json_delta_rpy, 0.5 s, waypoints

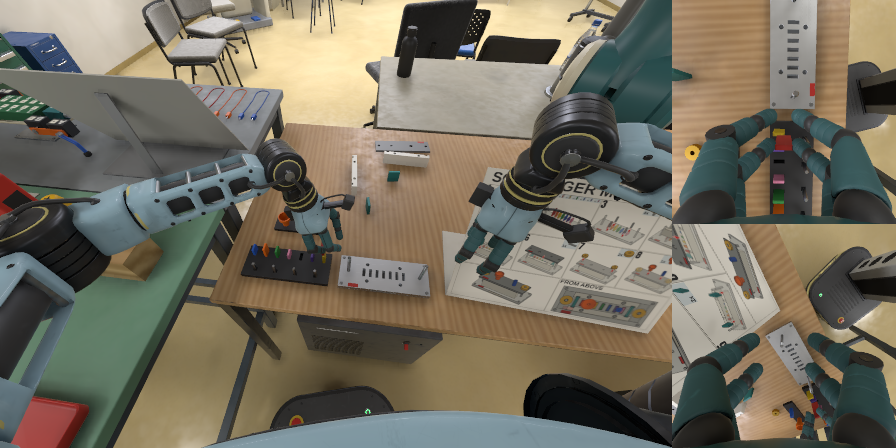R 328 -284 210, 0 0 -100, -72 69 0, 48, tips 19 -32 131, 19 32 131, -19 32 131, -19 -32 131. L 443 -40 112, -9 -33 -94, -97 26 0, 14, tips 19 15 131, 19 -15 131, -19 -17 132, -19 17 132. Base. Camera 127 -11 589, 60 -8 -79, -13 -99 0

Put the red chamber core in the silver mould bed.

{"right": {"position": {"x": 0.0, "y": -0.4, "z": -0.1}, "thumb": {"thumb_x": 0.0, "thumb_y": 0.5, "thumb_z": -0.4}, "index": {"index_x": 0.0, "index_y": 0.4, "index_z": 0.0}, "middle": {"middle_x": 0.0, "middle_y": 0.4, "middle_z": 0.0}, "ring": {"ring_x": 0.0, "ring_y": -0.4, "ring_z": 0.0}}, "left": {"position": {"x": -39.4, "y": -92.0, "z": 5.0}, "rotation": {"roll": 0.2, "pitch": 0.1, "yaw": 0.0}, "thumb": {"thumb_x": 0.0, "thumb_y": 0.2, "thumb_z": 0.1}, "index": {"index_x": 0.0, "index_y": -0.4, "index_z": 0.1}, "middle": {"middle_x": 0.0, "middle_y": 5.1, "middle_z": -2.0}, "ring": {"ring_x": 0.0, "ring_y": -5.2, "ring_z": -2.0}}}
